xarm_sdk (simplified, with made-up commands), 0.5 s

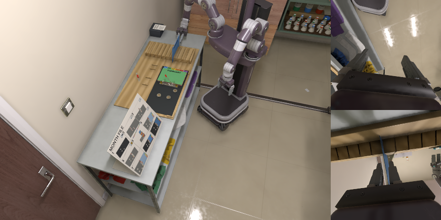R 246 -437 91, 81 47 -36, -51 86 -3, 20. L 403 228 114, 0 0 -100, 0 100 0, 94. Base. Camera 1416 864 1482, -34 -47 -81, -75 65 -6
right.set_servo_cartesian([245.7, -437.1, 91.1, -174.8, 69.0, -144.6])
right.set_gripper_position(181)
left.set_servo_cartesian([402.7, 227.9, 113.7, 179.9, -0.1, 180.0])
left.set_gripper_position(850)
base.move(0.0, 0.0, 0.0)

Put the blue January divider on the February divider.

right.set_servo_cartesian([246.9, -436.6, 91.0, -174.6, 69.0, -144.5])
right.set_gripper_position(0)
left.set_servo_cartesian([402.5, 227.9, 113.7, 179.9, -0.1, 180.0])
base.move(0.2, 0.1, 0.0)
